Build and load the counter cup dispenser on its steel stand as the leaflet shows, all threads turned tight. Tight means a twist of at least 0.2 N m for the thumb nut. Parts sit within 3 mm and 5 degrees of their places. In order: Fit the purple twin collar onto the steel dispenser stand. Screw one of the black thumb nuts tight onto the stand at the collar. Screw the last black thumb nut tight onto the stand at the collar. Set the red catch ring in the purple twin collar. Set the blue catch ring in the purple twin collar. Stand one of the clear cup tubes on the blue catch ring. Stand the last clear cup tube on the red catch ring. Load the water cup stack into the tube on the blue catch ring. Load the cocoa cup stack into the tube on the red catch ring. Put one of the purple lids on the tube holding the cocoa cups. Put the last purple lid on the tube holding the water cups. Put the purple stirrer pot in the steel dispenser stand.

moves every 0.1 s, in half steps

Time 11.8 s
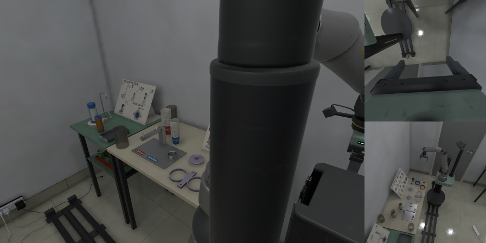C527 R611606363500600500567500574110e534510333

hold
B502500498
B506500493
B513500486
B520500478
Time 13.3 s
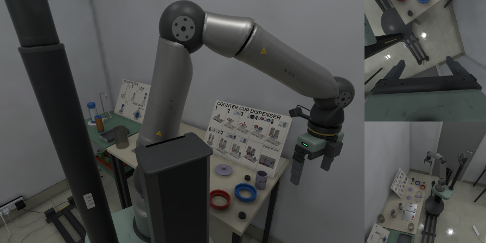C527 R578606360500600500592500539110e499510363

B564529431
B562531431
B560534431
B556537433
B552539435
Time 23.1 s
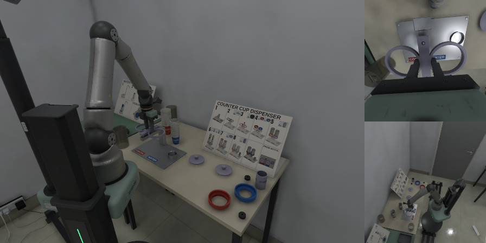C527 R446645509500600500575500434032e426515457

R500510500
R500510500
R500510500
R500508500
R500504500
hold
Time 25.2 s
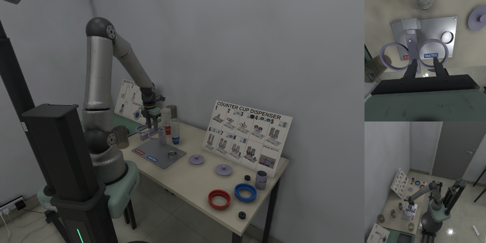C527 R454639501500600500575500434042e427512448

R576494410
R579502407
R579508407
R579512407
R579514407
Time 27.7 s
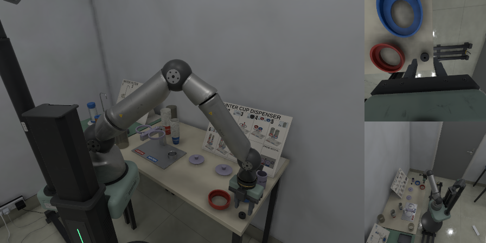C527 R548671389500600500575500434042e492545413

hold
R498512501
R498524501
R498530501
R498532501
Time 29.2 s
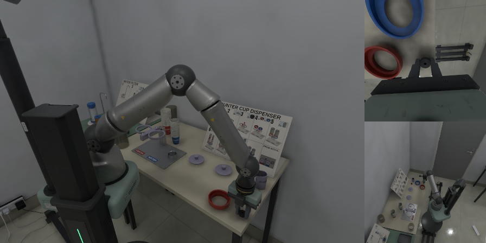C527 R548676390500600500576500435026e495549412

R474442525500480500500
R457430543500466500500
R439430561500456500500
R429438572501448502500
R423448579501440502500
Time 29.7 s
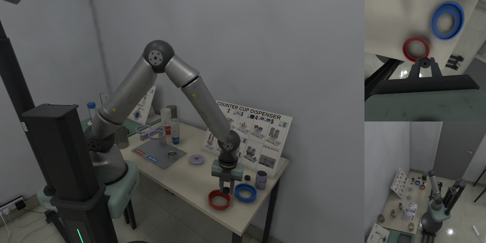C527 R532659405501600500595499470026e479531417

R420454581501434502500
R420458581501430502500
R421460580500428500500
R423464579500426500500
R424468577501426502500
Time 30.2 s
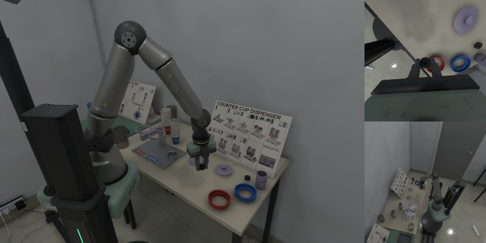C527 R510647428501600500592499538026e459517422

R426472576499426503500
R425474574501428502500
R425474574501428502500
R427476573500428500500
R428478575500426500500
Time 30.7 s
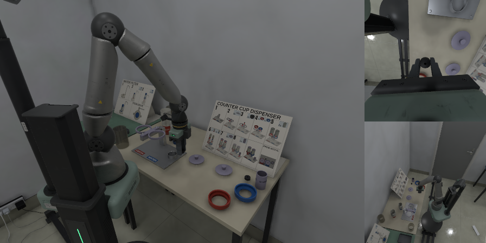C527 R489640448500600499545500590026e441510424

R426478576501426502500
R424480577501428502500
R421482580501428502500
R420482583501428502500
R417484584501430502500
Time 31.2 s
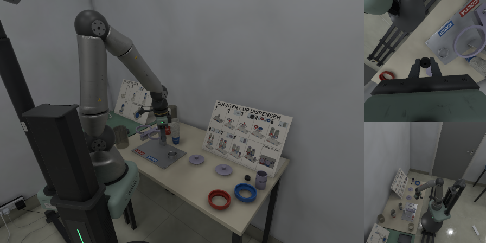C527 R467635470500600499475501597026e428508427

R416488587503432501500
R415490589503436501500
R415496589501442502500
R417502586501448502500
R432516573501460502500
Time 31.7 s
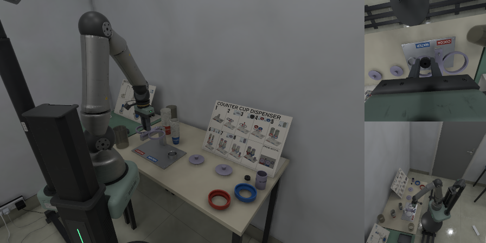C527 R444634494501600499426501568026e428508433

R447528554501472502500
R469530533501484502500
R487526515503492501500
R497516503
hold
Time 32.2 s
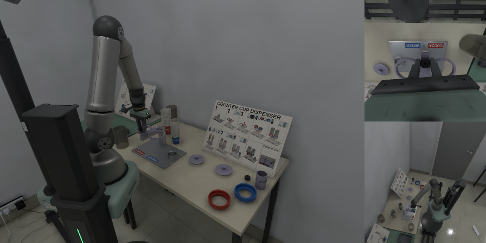C527 R438640500500600500419500559026e435512442

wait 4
R503498501
hold
hold
hold
R500506500
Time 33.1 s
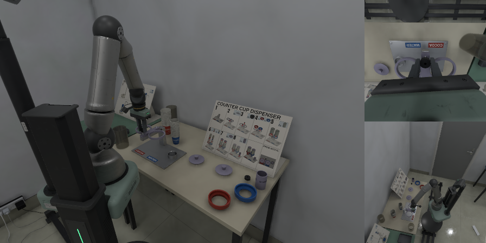C527 R438640500500600500419500559026e435512442

R500510500
R500510500
R497510499
R498510501
R500510500
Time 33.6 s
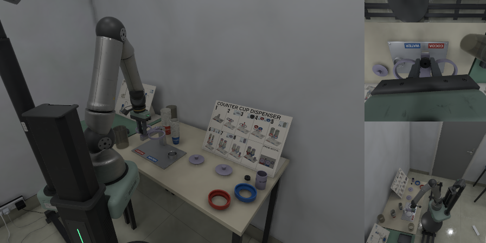C527 R438643500500600500419500559026e437512444

hold
hold
hold
R503500501499546498500
R503502501499594498500
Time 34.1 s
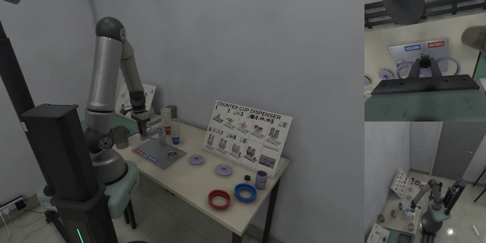C527 R438643500500600500436500577026e436513445

R503502501500608500500
R503502501500608500500
R503502501498608501500
R501502502500610500500
R503502501500610500500
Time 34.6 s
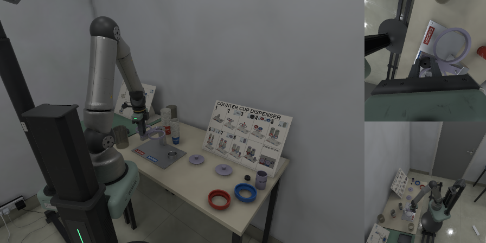C527 R438643500500600500534500594026e431512447

R503502501500610500500
R503502501500610500500
R503502501500608500500
R503502501498608501500
R501502502500610500500
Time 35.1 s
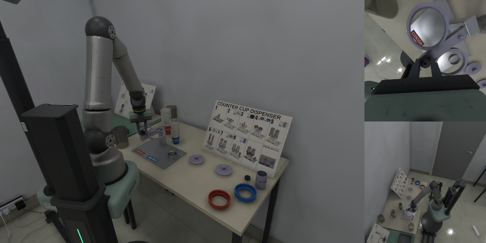C527 R438643500500600500598500518026e427512448

R501502502500610500500
R503502501500610500500
R503502501500610500500
R503500501500608500500
R501502502500608500500
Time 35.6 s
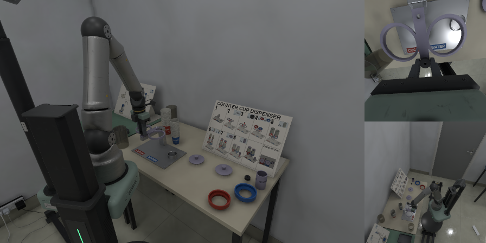C527 R438644500500600500565500424026e423512449

R501502502500610500500
R503502501500610500500
R503502501500608500500
R503502501500608500500
R503502501500610500500
